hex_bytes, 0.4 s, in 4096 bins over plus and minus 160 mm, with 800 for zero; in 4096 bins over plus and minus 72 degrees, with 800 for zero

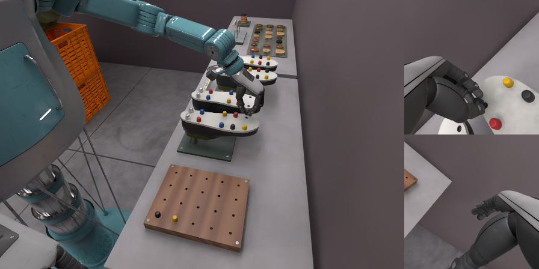R -200 346 96, 0 100 0, 94 0 -34, 96, tips 15 -12 123, 21 106 124, 4 106 125. L 141 450 599, 0 100 0, -95 0 31, 7, tips 15 -34 125, 25 -57 126, 7 -57 125. Base. Camera 586, -1 68 73, 100 1 0

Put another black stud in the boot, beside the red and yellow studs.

8008008008008008000008008008008008008008008008007FA7FE893800800800FFF800800800800800800800800800800800800
